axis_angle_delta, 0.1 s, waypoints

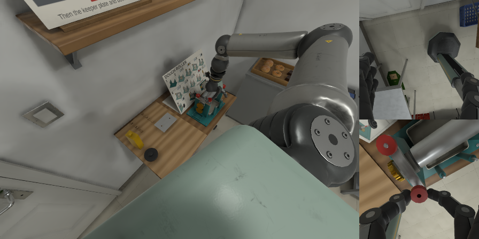R 435 -502 190, -1 0 -100, -23 -97 0, 20, tips 0 -20 145, 23 96 135, 0 18 146, -23 97 134. L 293 469 577, 0 -2 -100, 0 -100 2, 126, tips 0 76 145, 23 -74 147, 0 -74 147, -23 -74 147. Base. Head -36 56. Camera 110 -42 768, 45 -33 -83, -59 -81 0

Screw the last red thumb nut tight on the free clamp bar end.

right position: -0.1 0.0 -0.1; rotation: 0.08 0.99 0.12 0.9; gripper: 0.6; thumb: 0.0 1.1 -0.4; middle: 0.0 -1.5 -0.5; ring: 0.0 0.0 0.0
left position: 0.0 0.0 0.0; rotation: -0.62 -0.78 0.06 0.6
base: 0.0 0.0 0.0
head: 0.2 0.0
